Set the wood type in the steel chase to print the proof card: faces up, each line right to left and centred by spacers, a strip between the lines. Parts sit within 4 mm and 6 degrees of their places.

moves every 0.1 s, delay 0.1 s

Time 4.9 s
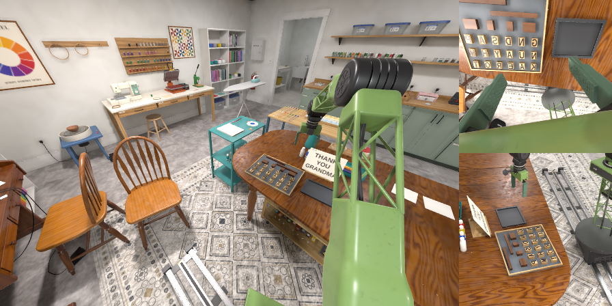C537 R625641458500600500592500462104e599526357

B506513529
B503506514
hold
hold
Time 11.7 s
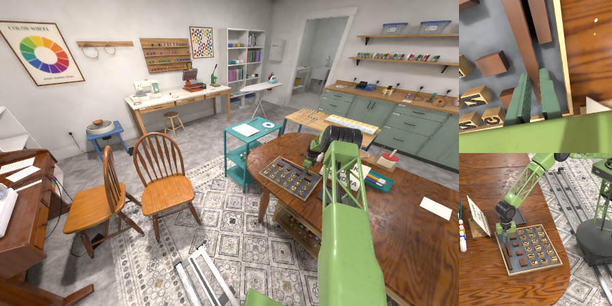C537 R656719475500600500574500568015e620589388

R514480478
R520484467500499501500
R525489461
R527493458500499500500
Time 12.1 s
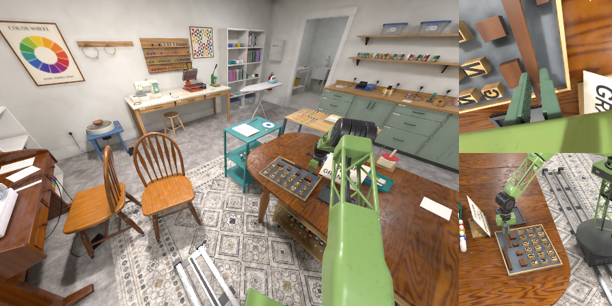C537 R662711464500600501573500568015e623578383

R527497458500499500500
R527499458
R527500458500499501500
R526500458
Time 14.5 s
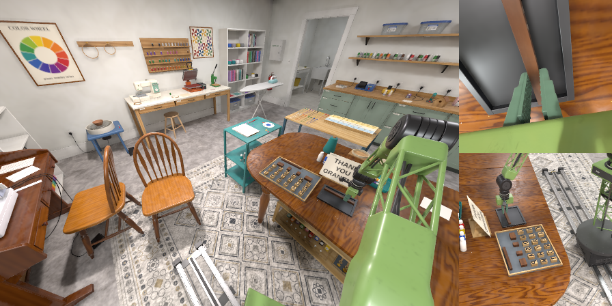C537 R697722410499600502570500571015e655565356

R500502500499500499500
hold
hold
R500501500500500500510
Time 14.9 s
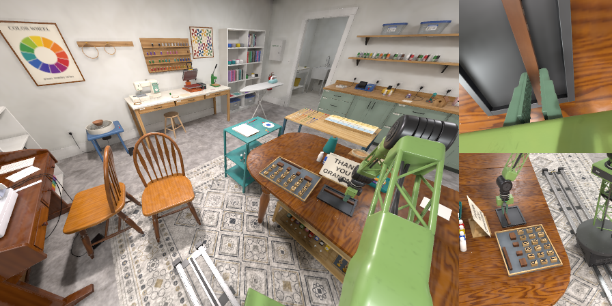C537 R697723410500600500570500571015e655566357

R500501500500500500506
hold
hold
R500499500
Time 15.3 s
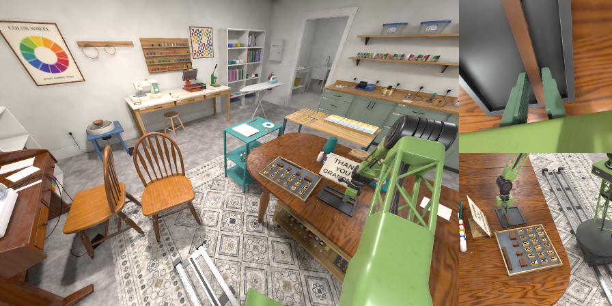C537 R697723410500600500570500571021e655566357

R500493500
R499487501
R496482505
R492482512
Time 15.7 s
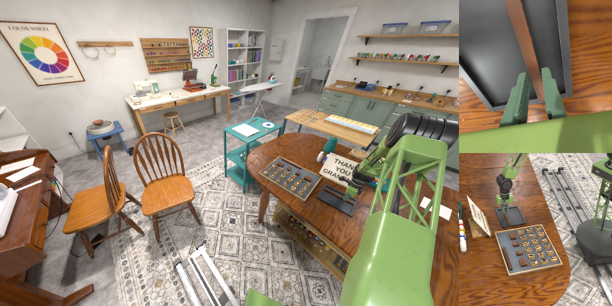C537 R697719411500600500570499571021e654564357

R486483523
R480487534
R474492541
R473495543
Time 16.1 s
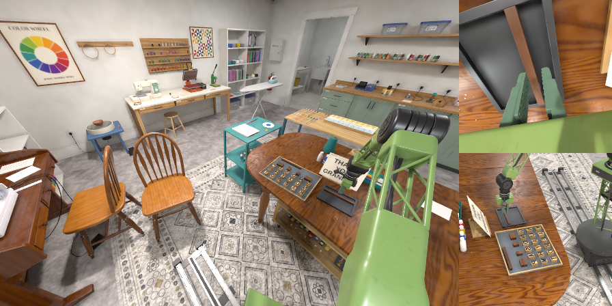C537 R690713422500600500570500571021e648561360

R473498543
R473500543
R473500544500501500500
R473500544
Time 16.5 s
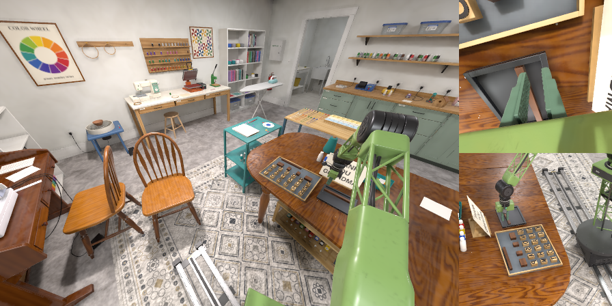C537 R678712440500600500570500571021e638566369

R473500544
R473500544
R472501544
R473501544
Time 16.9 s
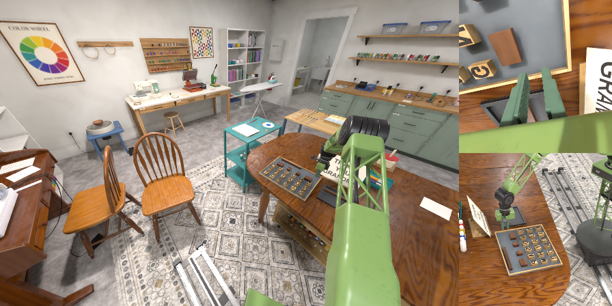C537 R667712459500600500571500571021e628574378

R473500543
R473500544
R473501544501501500500
R473503543
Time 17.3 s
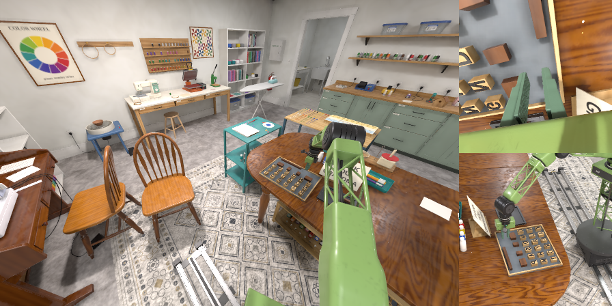C537 R655712478500600500571500570021e620585387

R476505539
R479506534
R486507524
R491508515
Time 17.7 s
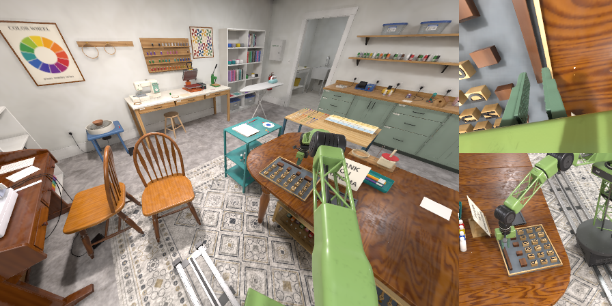C537 R645714494500600500571500570021e612599394

R496505506
R499503502
hold
hold
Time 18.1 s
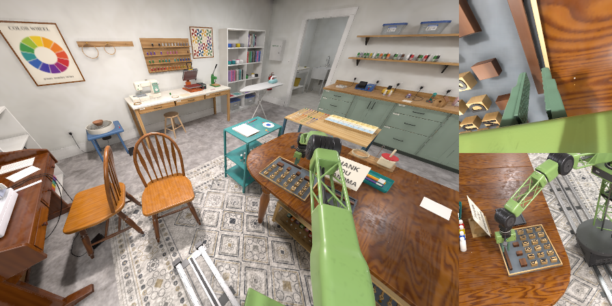C537 R644716497500600500571500570021e610605396

R500506500
R500512500
R500514500
R500510500
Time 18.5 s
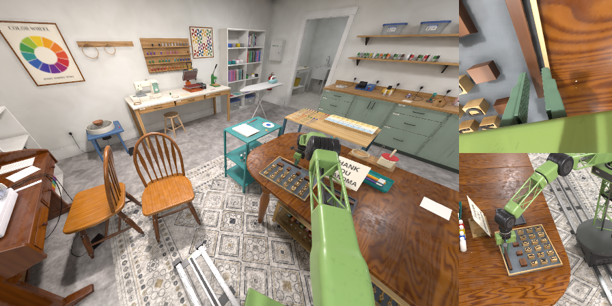C537 R644719496500600500571499570021e611606397

R500505500
R500504500
hold
R500500500500500500479
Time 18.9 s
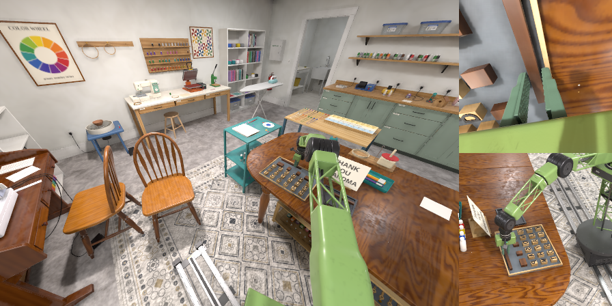C537 R644721497500600500571499570021e611609397

hold
hold
hold
hold
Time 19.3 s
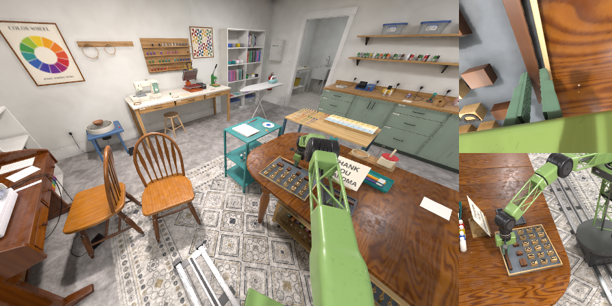C537 R644721497500600500571499570015e611609397

hold
R500497500
R500491500
R501485497
R504480491
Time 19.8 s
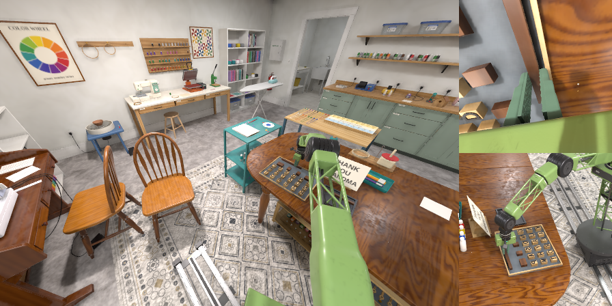C537 R644720497500600500571499570015e611607397

R509479480
R515481468
R519487458500500501500
R521492453
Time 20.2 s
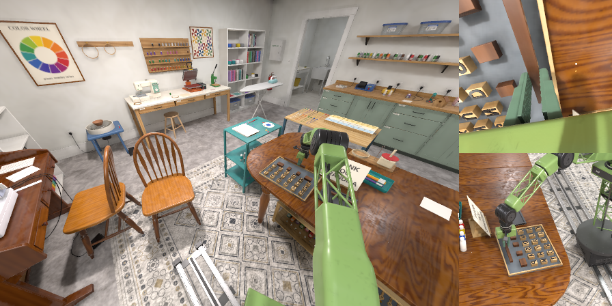C537 R648712489501600501571499570015e613593392

R522495451
R521497451
R522499451500499500500
R522499451
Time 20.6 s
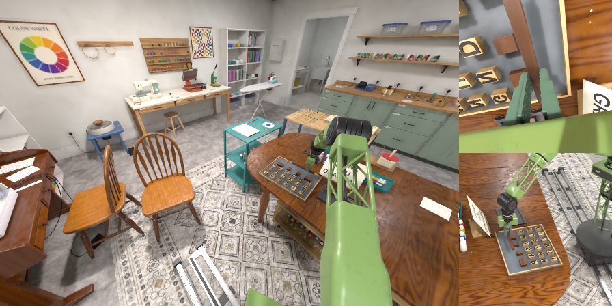C537 R657709468500600501571499570015e621576383

R522500451
R522500452
R522500452
R522499451500500501500
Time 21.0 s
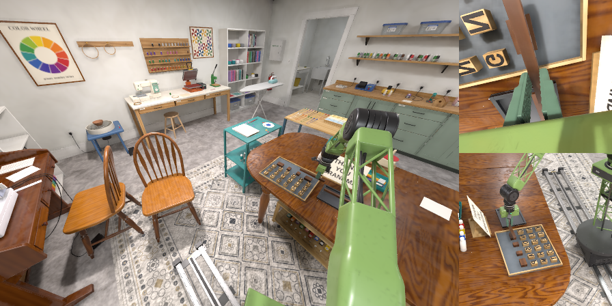C537 R666710447500600502571499571015e628564373

R522499451
R522500451
R522501452
R522502452
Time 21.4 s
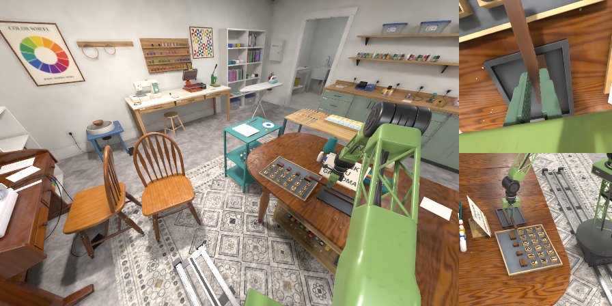C537 R675709426499600502571499571015e637556363

R521504454
R518506459500499500500
R514509468
R510513479
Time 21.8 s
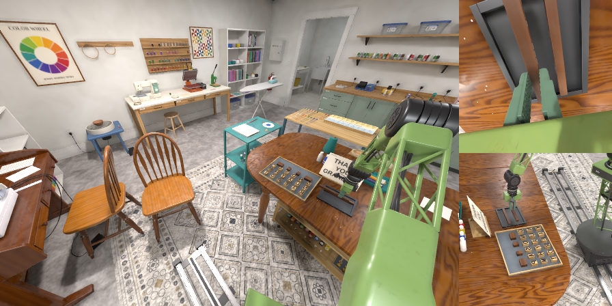C537 R684711407499600502570499571015e646551354

R505512489
R502506496
hold
hold
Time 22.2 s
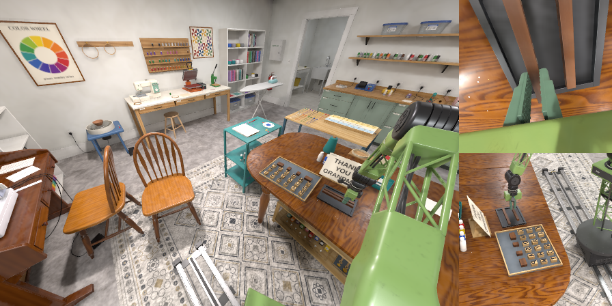C537 R687715401499600502570499571015e650553352

R500500500
R500505500500500501500
R500513499
R501515499
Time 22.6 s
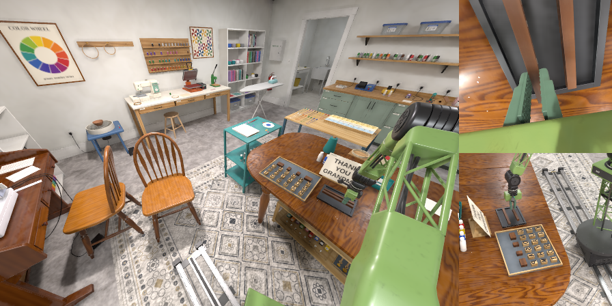C537 R687718400498600502570500571015e651555353

R501508499
R501503499
R501505499500500499500
R500506499499500499500
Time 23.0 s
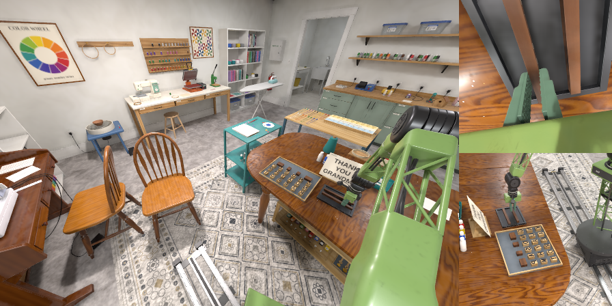C537 R687720400498600502570500571015e652557353

R500505500498500498500
R500503500
hold
R501501500
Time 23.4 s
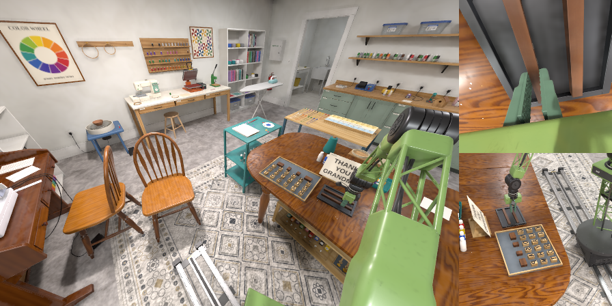C537 R687722400500600500570499571015e651558355

hold
hold
R500501500500500500510
R500501500500500500506
hold
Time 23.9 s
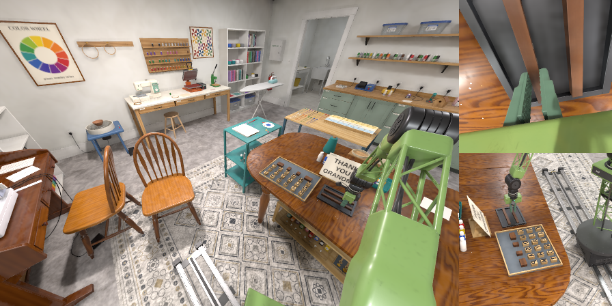C537 R687722400500600500570500571015e651558355

hold
R500496500
R500491500
R499484502500503500538
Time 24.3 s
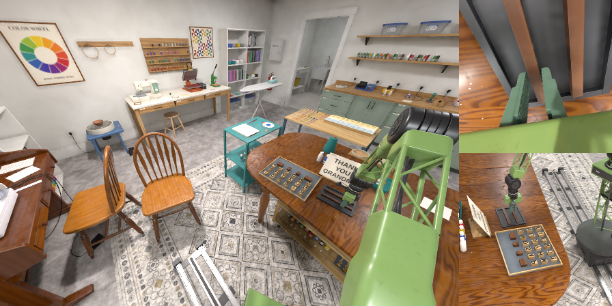C537 R687722400500600500570500571021e651558355

R498480505500508500500
R494481510500513500500
R490483517500517500500
R487488523500518500500
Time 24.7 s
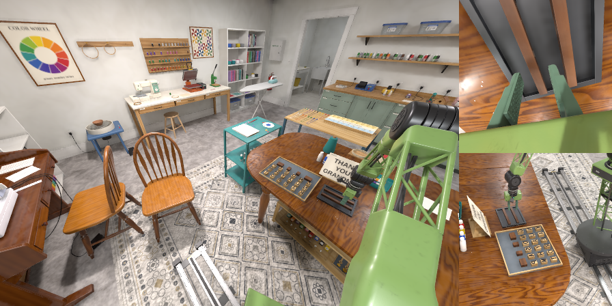C537 R686714402500600500577500563048e648553354

R485492526500519500500
R485497526500519500500
R485499526500519501500
R485500526500518501500
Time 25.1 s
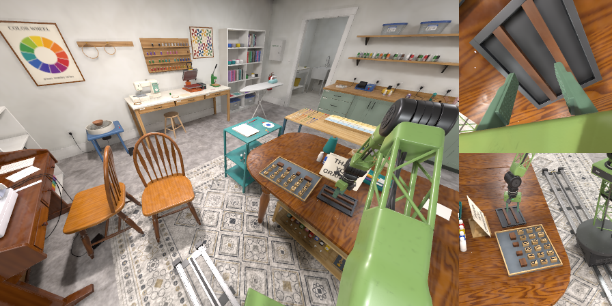C537 R680710413501600500592499539059e642552358

R485500527500518500500
R484500527500519500500
R485500527500519500500
R485500526500519500500
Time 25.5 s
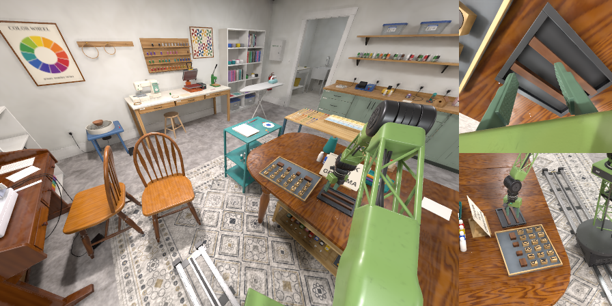C537 R674710424500600500599500512059e636556364

R485500526501519500500
R485500527501518500500
R485500527500518500500
R485500527500519500500
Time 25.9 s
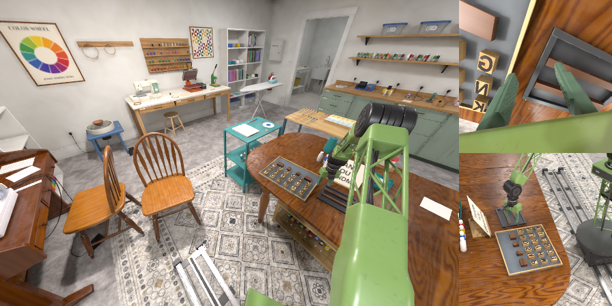C537 R667710435500600500599500484059e631559369

R485501526500519500500
R485501526500518500500
R485501526500518500500
R486502525501519500500
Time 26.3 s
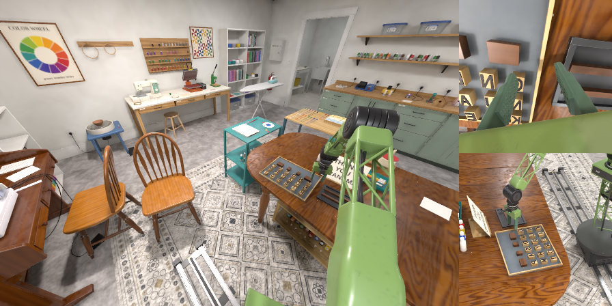C537 R661710447500600499591500458059e625564375

R487505522501519500500
R490507518500517500500
R493508512500514500500
R497507506501509500500
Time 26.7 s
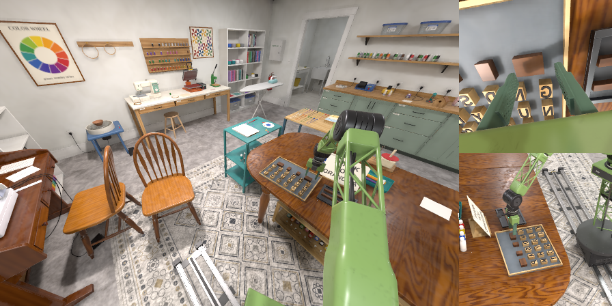C537 R655712456500600500576500435059e621569380

R499504502501504500500
hold
hold
hold
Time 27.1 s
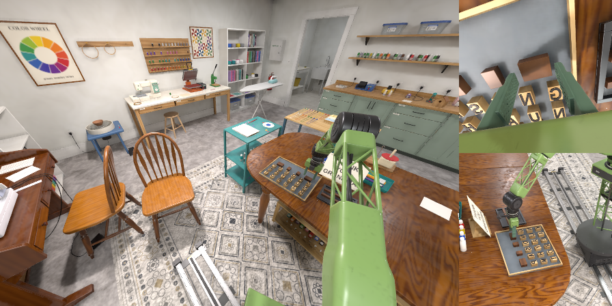C537 R654714458500600500570500428059e621571381

R501506500
R500512500
R500513500
R500508500
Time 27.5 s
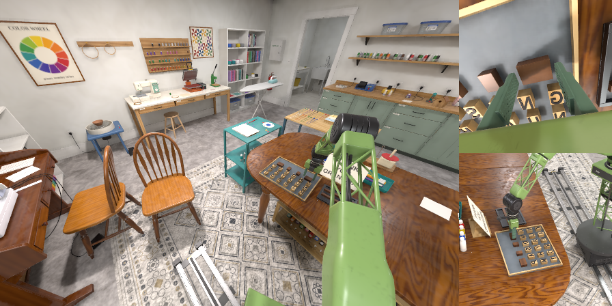C537 R654717458500600500570500429059e621573381

R500504500
R500504500
hold
hold
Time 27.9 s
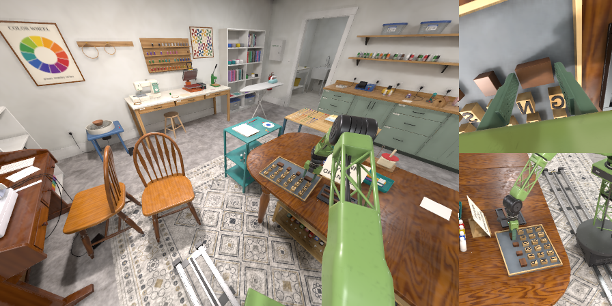C537 R654719458500600500570500429059e621575382

R500500500499500500479
hold
R500500500500500500500
hold
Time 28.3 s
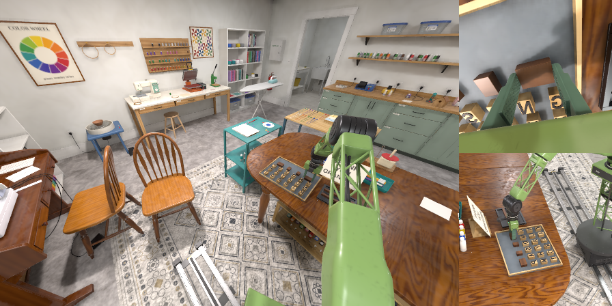C537 R654719458500600500570500429051e621575382

hold
hold
R500497500
R500492500
R502485497
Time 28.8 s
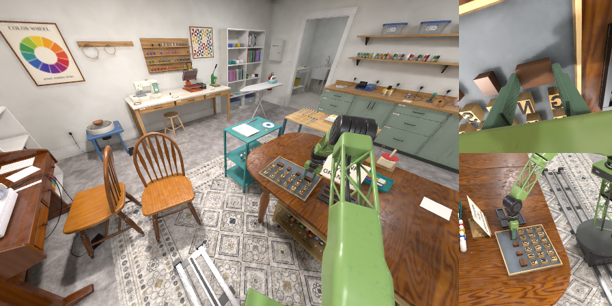C537 R654719458500600500570500429051e621575382

R506479492
R513478483
R521483472
R527488464
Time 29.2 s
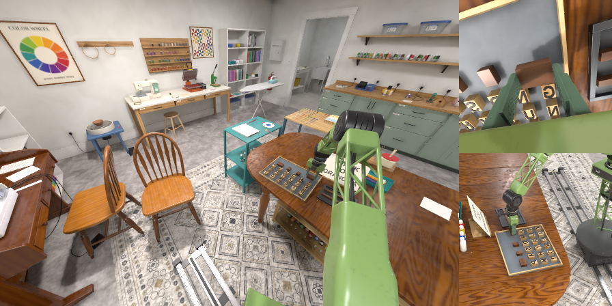C537 R657711454500600500570500429051e623568378

R530492458
R531495457500499500500
R532498457
R532499458
